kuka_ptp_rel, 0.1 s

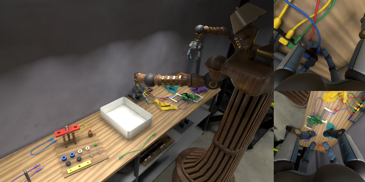R joints 45 105 -72 120 112 -97 90, 536 -124 487, 0 0 -100, 98 -20 0, 44, tips 0 -32 178, 31 0 179, 0 31 178, -32 0 179. L joints 38 78 -110 64 92 -69 35, 785 319 19, -7 -4 -100, -99 -13 8, 163, tips 0 148 155, 20 1 179, 0 -34 132, -21 4 178. Torso joints 398. Base. Camera -479 1331 1170, 66 -52 -54, -59 -81 5

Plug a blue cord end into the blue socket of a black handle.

R: GRIP(43.6)
L: GRIP(162.6)
